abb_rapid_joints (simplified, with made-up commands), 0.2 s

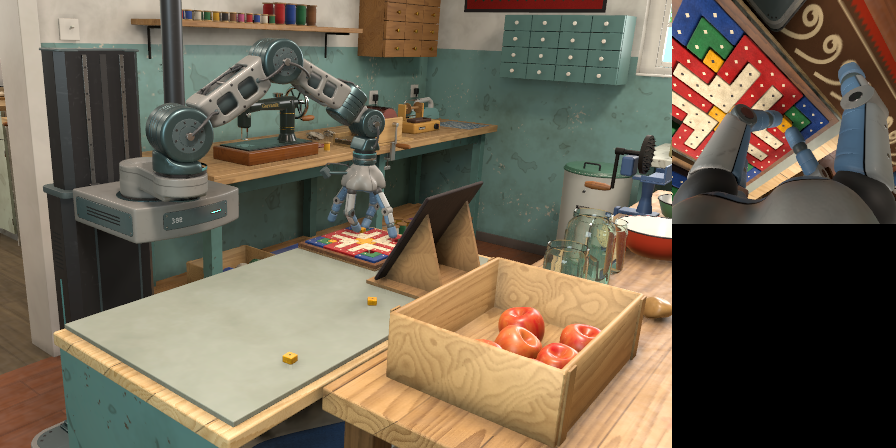R joints 13 -85 49 78 0 53 -18, 364 412 46, 0 0 -100, 0 100 0, 13, tips 0 -16 157, 97 0 156, 0 15 157, -97 0 156. Torso joints 593. Base. Camera 1312 -853 507, -61 74 -28, 77 64 3
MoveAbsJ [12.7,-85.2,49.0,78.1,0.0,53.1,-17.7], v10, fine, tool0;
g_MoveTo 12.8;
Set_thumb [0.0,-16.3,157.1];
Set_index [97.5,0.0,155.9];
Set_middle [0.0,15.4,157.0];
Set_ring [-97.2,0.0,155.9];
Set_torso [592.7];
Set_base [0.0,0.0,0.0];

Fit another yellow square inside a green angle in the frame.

MoveAbsJ [12.7,-85.1,49.2,78.1,0.0,53.0,-17.7], v10, fine, tool0;
g_MoveTo 15.0;
Set_thumb [0.0,-18.4,157.1];
Set_index [97.4,0.0,156.0];
Set_middle [0.0,17.5,157.0];
Set_ring [-96.9,0.0,156.3];
Set_base [0.2,0.0,0.0];
